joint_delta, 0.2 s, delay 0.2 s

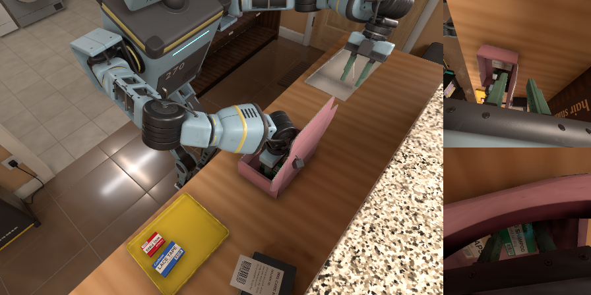R joints 126 16 -114 77 102 -70 59, 578 -88 828, 0 0 -100, -2 -100 0, 49. L joints 125 29 -75 56 -73 96 -58, 644 192 1047, -2 -42 -91, 100 -1 -2, 34. Torso joints 379. Base. Camera 790 -520 1590, -43 42 -80, 76 65 -7

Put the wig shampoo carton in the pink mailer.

R494499493500493511503515 L501500500499500501500500 B500500500
